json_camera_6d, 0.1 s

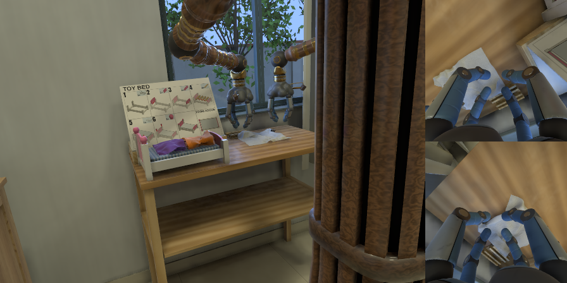R 342 -120 1446, 9 96 26, -87 20 -45, 42, tips 0 -31 179, 30 0 179, 0 31 179, -31 0 179. L 138 -86 1389, 8 96 26, -86 20 -47, 42, tips 0 31 179, 30 0 179, 0 -31 179, -31 0 179. Base. Camera 1144, -8 -96 -26
{"right": {"position": [0.342, -0.120, 1.446], "rotation": [0.491, 0.191, -0.850, -0.867, 0.203, -0.455], "gripper": 0.042, "thumb": [0.000, -0.031, 0.179], "index": [0.030, 0.000, 0.179], "middle": [0.000, 0.031, 0.179], "ring": [-0.031, 0.000, 0.179]}, "left": {"position": [0.138, -0.086, 1.389], "rotation": [0.501, 0.191, -0.844, -0.862, 0.199, -0.467], "gripper": 0.042, "thumb": [0.000, 0.031, 0.179], "index": [0.030, 0.000, 0.179], "middle": [0.000, -0.031, 0.179], "ring": [-0.031, 0.000, 0.179]}, "base": [0.000, 0.000, 0.000]}

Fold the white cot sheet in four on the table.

{"right": {"position": [0.351, -0.114, 1.427], "rotation": [0.568, 0.171, -0.805, -0.819, 0.214, -0.532], "gripper": 0.043, "thumb": [0.000, -0.031, 0.179], "index": [0.031, 0.000, 0.179], "middle": [0.000, 0.032, 0.179], "ring": [-0.031, 0.000, 0.179]}, "left": {"position": [0.144, -0.080, 1.370], "rotation": [0.500, 0.185, -0.846, -0.862, 0.199, -0.466], "gripper": 0.042, "thumb": [0.000, 0.031, 0.179], "index": [0.030, 0.000, 0.179], "middle": [0.000, -0.031, 0.179], "ring": [-0.031, 0.000, 0.179]}, "base": [0.000, 0.000, 0.000]}
